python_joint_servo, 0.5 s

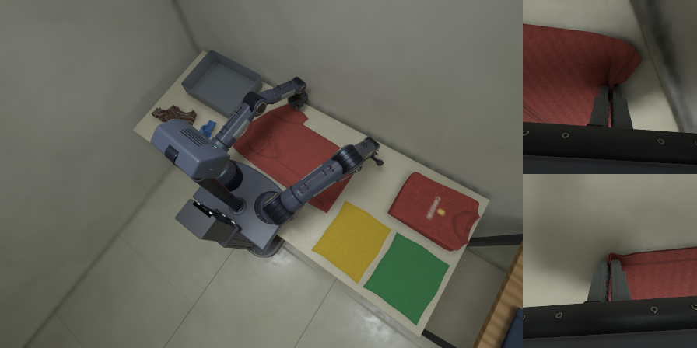R joints 14 59 -12 72 -12 44 80, 556 -368 14, 0 0 -100, -100 2 0, 3. L joints -9 84 -11 35 -10 64 70, 670 104 14, 0 0 -100, 85 -53 1, 3. Torso joints 550. Base. Camera -46 -352 1341, 18 28 -94, 59 -80 -13
right.servo_j([0.240, 1.024, -0.212, 1.250, -0.210, 0.768, 1.392])
right.gripper.move(0.003)
left.servo_j([-0.156, 1.462, -0.187, 0.611, -0.175, 1.117, 1.226])
left.gripper.move(0.003)
torso.move(0.550)
base.move(0.000, 0.000, 0.000)

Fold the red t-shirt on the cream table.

right.servo_j([0.234, 1.021, -0.215, 1.252, -0.214, 0.776, 1.389])
right.gripper.move(0.004)
left.servo_j([-0.160, 1.450, -0.191, 0.625, -0.168, 1.125, 1.259])
left.gripper.move(0.004)
